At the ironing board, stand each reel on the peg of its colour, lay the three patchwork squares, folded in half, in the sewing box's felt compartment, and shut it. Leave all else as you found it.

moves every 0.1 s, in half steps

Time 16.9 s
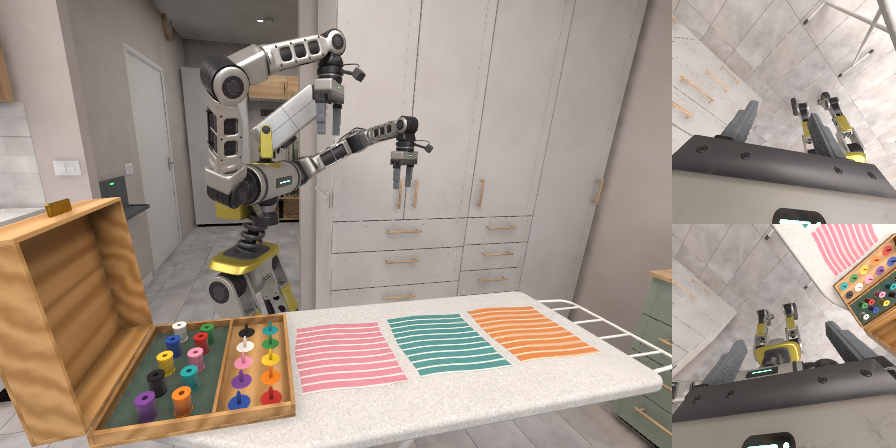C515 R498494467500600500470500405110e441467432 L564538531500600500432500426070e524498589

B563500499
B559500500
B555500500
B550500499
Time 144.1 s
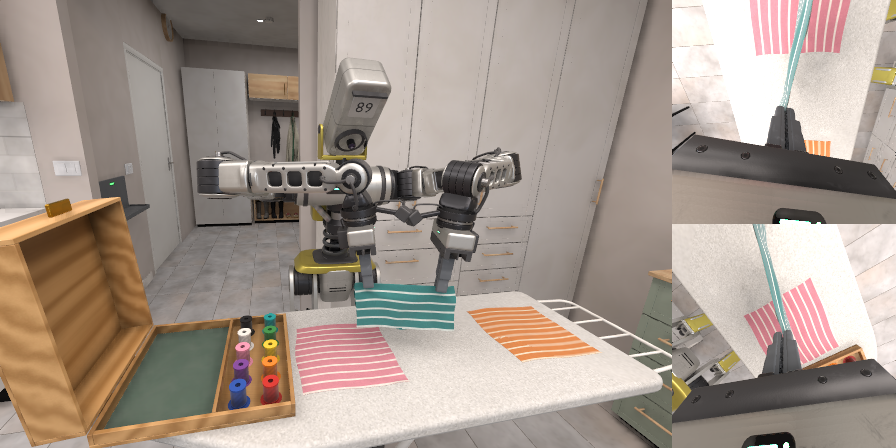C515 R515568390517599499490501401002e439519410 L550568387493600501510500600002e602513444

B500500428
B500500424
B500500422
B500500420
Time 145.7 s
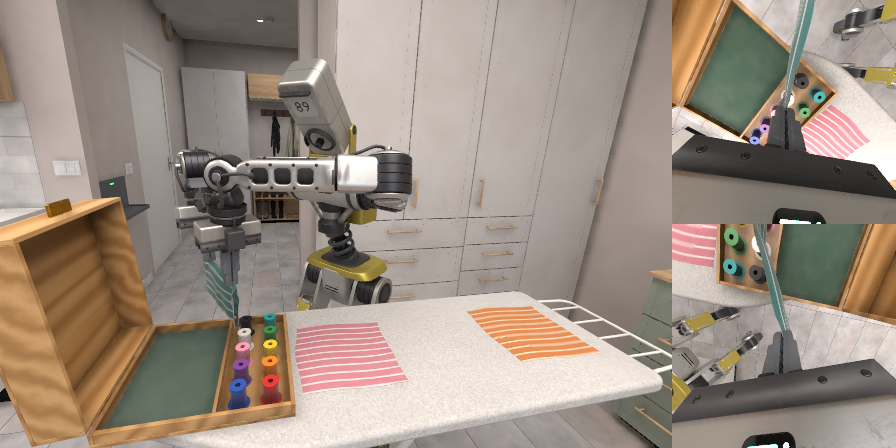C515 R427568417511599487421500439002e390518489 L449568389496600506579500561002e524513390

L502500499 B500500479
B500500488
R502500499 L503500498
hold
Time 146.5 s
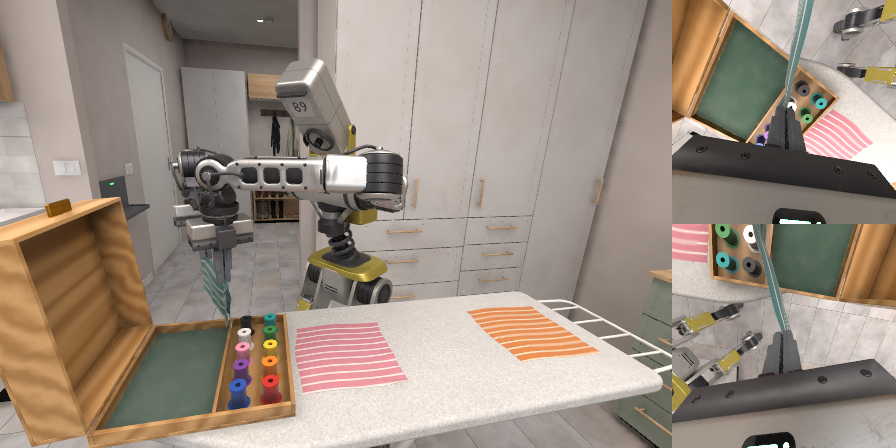C515 R424568420510599486418500442002e389518493 L445568392496600506582500558002e519513389

hold
hold
hold
hold
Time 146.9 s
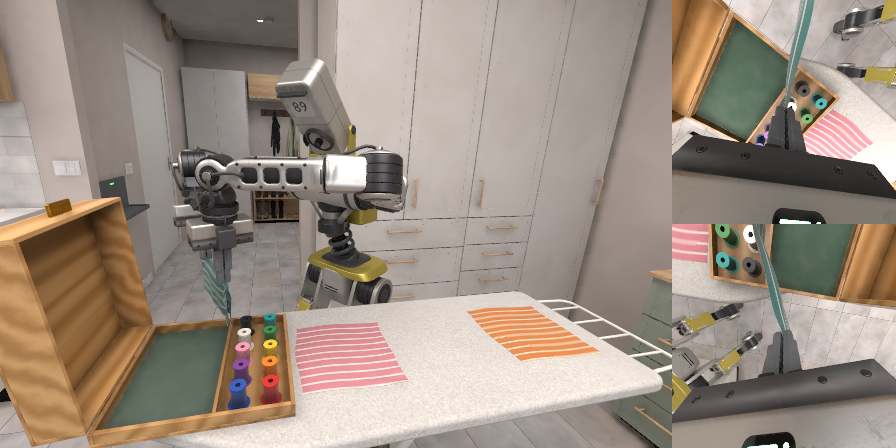C515 R424568420510599486418500442002e390518493 L445568392496600506582500558002e519513389

hold
hold
R503502482497506507500 L496500479497506507500
R505502463494512513500 L492502458494512513500
R508502457494514516500 L491504449494514516500
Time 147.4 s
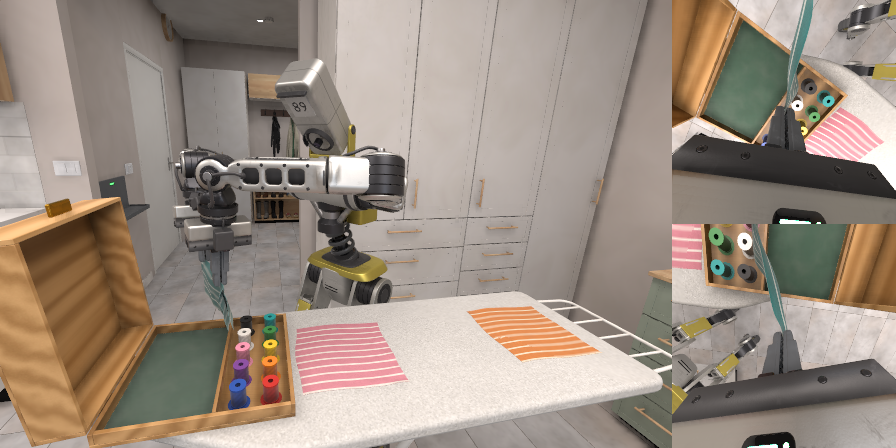C515 R425568416505599484416495446002e392517490 L444568387491600504584505554002e521514389

R506502458494514516500 L489504450492514514500
R505502459492514514500 L488500451492514514500
R505502459492514514500 L489500453494514516500
R505504459492514517500 L489502453494514516500
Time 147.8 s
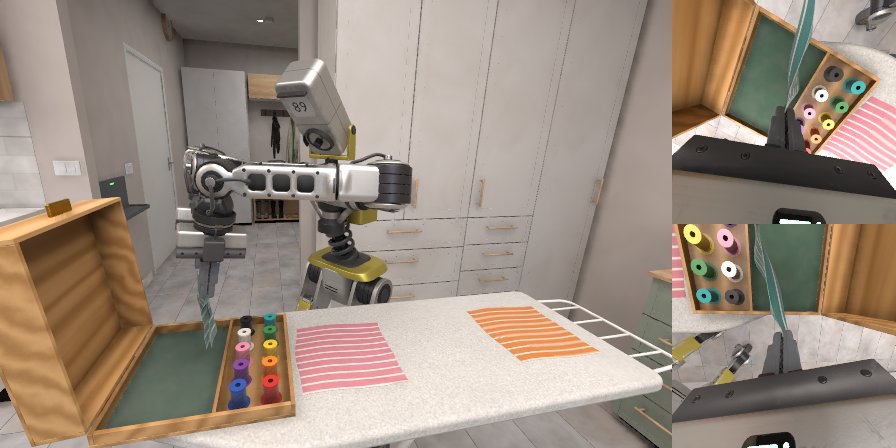C515 R426569407492598480412483456002e398516483 L442569376480598501588517544002e524517387

R506502458492514517500 L489502450491514515500
R506502458492514514500 L489502453491514515500e510508496
R505502459492514514500 L489502453494514516500e508506497
R505502459492514514500 L489502453494514516500
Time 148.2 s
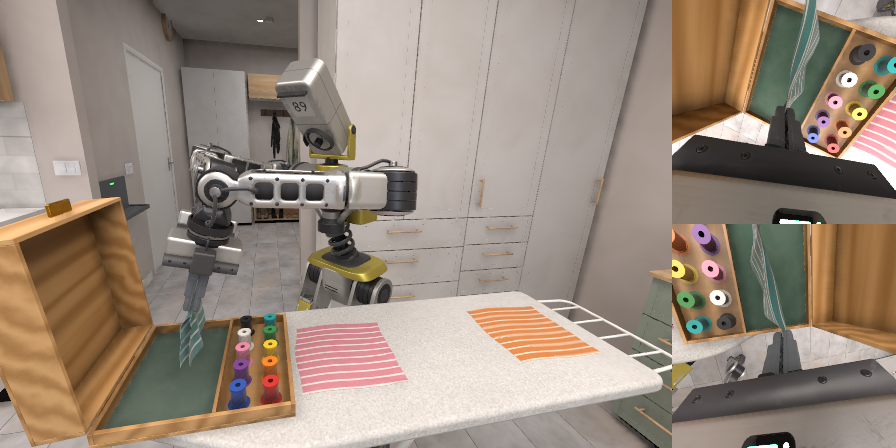C515 R427569398478594476410470467002e406515475 L439569366469595498590530533002e526520387

R506502461494514516500 L489502453492514514500
R502502463494514516500 L486502456492514514500
R498504468492512514500 L485504462494514516500
R490510478493508512500 L482508471494508513500
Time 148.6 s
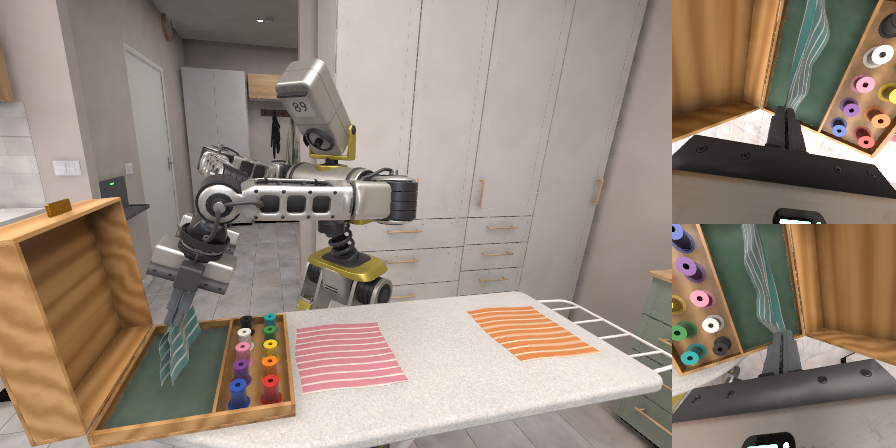C515 R428570390465590474412459478002e416515469 L437570356458591497588541522002e526524386

R483514485496502509500 L478514481496502509500
R477516491500500507500e507502496 L475516490497500507500
R476518492500500507500 L474516493497500507500
R474516493498500508500 L474518493498500508500
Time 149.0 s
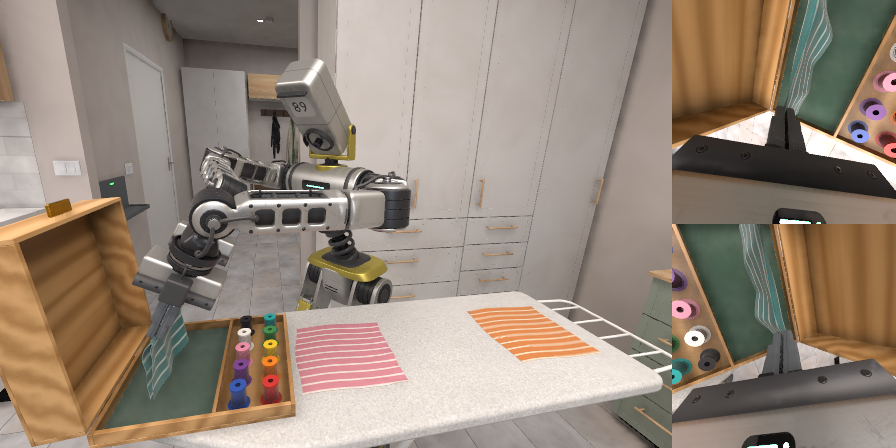C515 R424573387459587473414453480002e418516467 L431573353453588496586547520002e522527386

R473518496497500507500 L474518493500500507500
R472518494497500507500 L472518494500500507500
R473518496500500507500 L473518496498498508500
R476516496500500507500 L478516495497498507500
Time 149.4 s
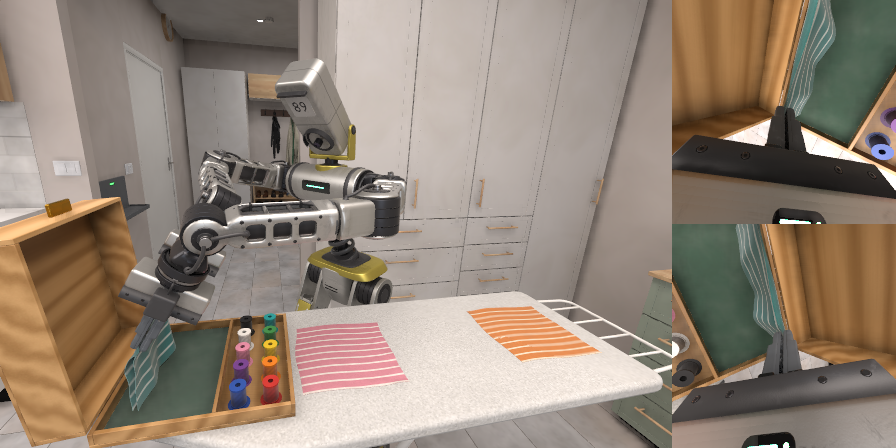C515 R418577386455585472416449480002e417519467 L426577352449586496584551520002e519530387

R481512496497500507500 L481512496497500507500
R486510497498500504500 L485508495
R492506498 L492506498
hold
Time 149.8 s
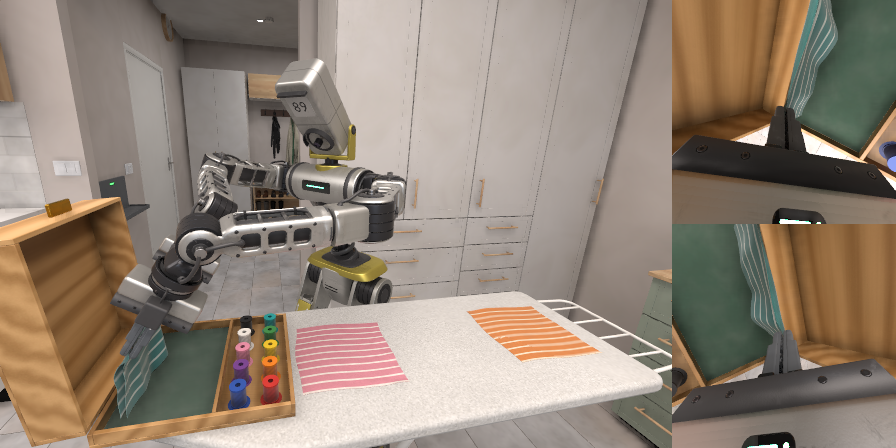C515 R415579385452583471418446481002e416520467 L422579351445584494582555519002e516532387

hold
R500500500 L500500500
hold
hold
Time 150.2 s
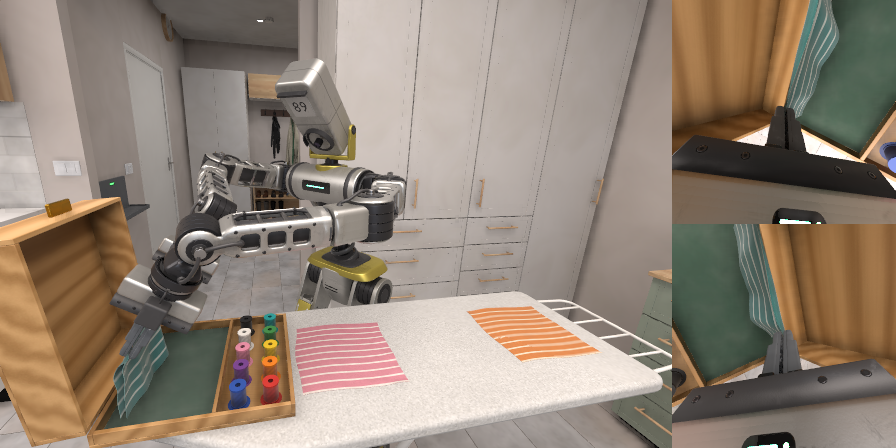C515 R414579385452583471418446481002e416520467 L422579351445584494582555519002e516532387

hold
hold
hold
hold
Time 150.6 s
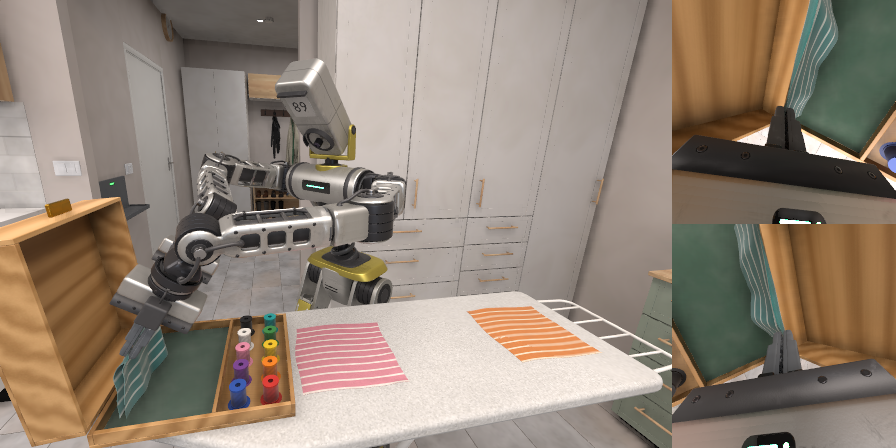C515 R414579385452583471418446481002e416520467 L422579351446584494582555519002e516532387

hold
R501502502 L500502500
R506508501 L504508500
R508516502 L510516501
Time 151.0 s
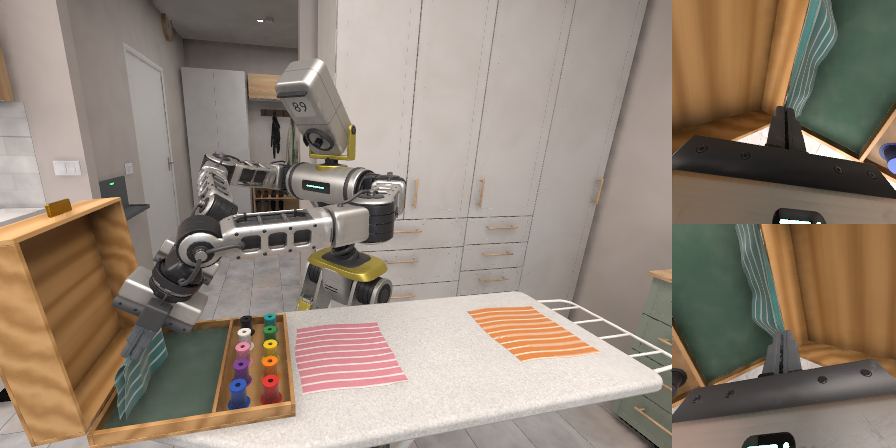C515 R415581385452583471418446481002e416521467 L423581351445584494582555519002e517532387

R511518502 L513518501502500499500
R511518502 L513518501
R511518502501500497500 L511518502
R511518502 L513518501e511500495
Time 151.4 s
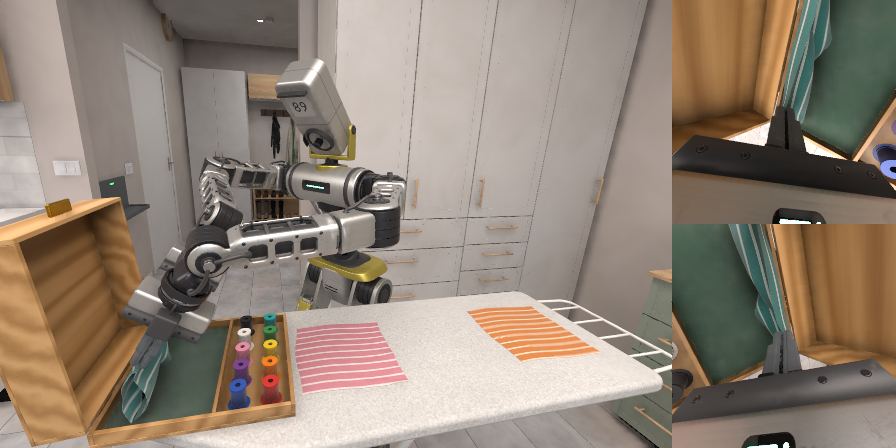C515 R417585386453583471418447481002e417523467 L425585352446584495582554519002e519534387

R514514503 L513514501501500497500
R515512505 L514510503
R515510505502502499500 L517510504
R517510504 L517510504
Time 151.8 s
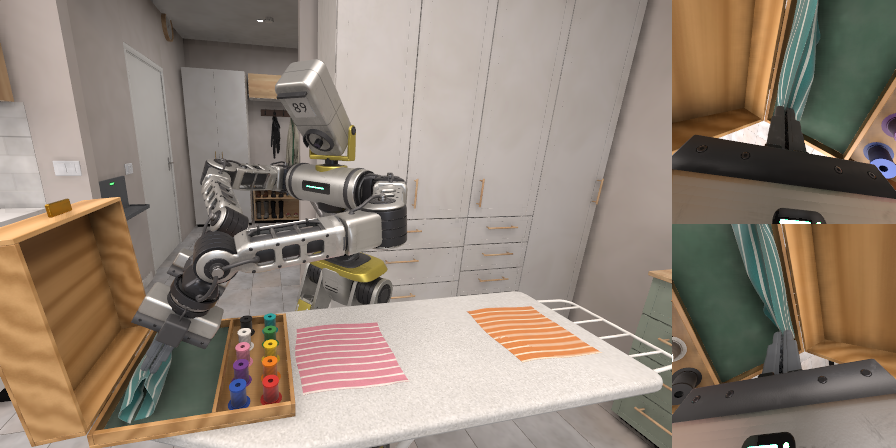C515 R421587386453584472417447481002e417524466 L429587352447585495583553519002e522534386

R515510502501500497500 L515510502501500497500
R514510503e505496497 L514510503
R512510504 L514510503
R515510505 L514512503
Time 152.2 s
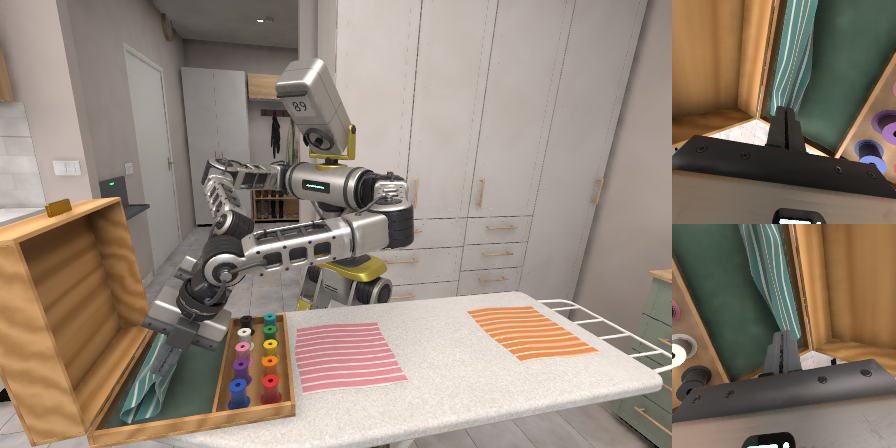C515 R424590387454584472417448481002e419524465 L432589353448585495583552520002e525534386

R514512503501500497500 L514514503501500497500
R511512502 L513512501
R512512504 L513510501
R514512503 L513512501
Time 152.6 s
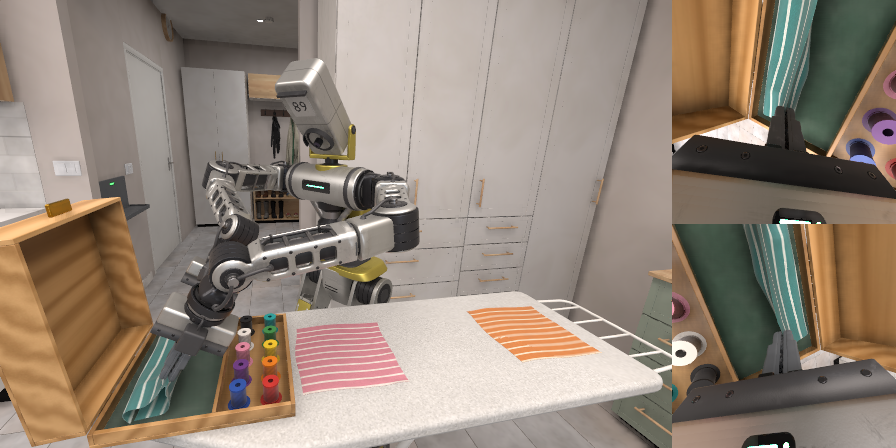C515 R427592388455585472416449480002e419525465 L435592354449586496584551520002e528535385

R511512502501500497500 L511512502501500497500
R511514502 L511514502
R511514502 L511514502
R512514504 L511514502
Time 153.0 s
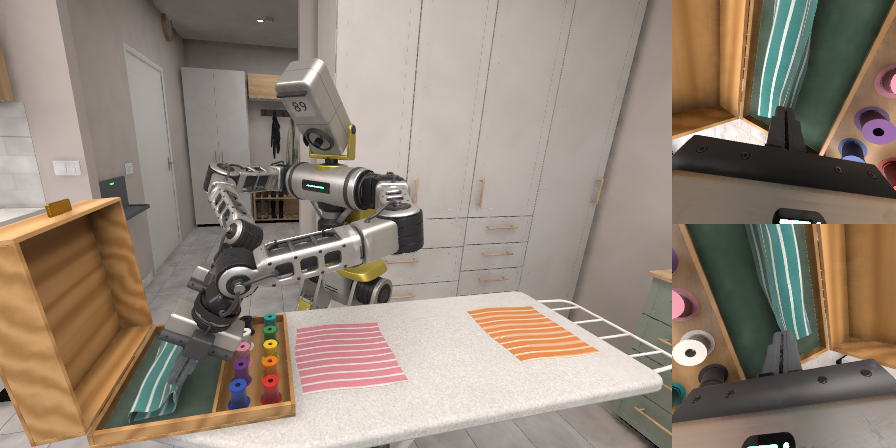C515 R429595388456585472415450480002e420527464 L437595354450587496585550520002e530536385

R511514502502500499500 L511514502499500498500
R509516504501500497500 L510516501501500497500
R508516502 L508516502
R508516502 L508514502
